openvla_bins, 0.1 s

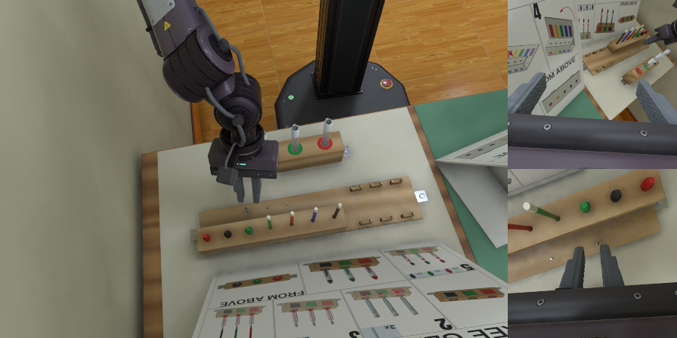R -10 48 655, 6 69 72, -99 -6 14, 18. L 476 -194 501, -55 79 27, -82 -57 -1, 110. Base. Camera 1426, -11 -40 -91

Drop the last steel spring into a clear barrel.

127 132 133 129 129 131 43 128 128 128 128 128 128 255 128 128 128
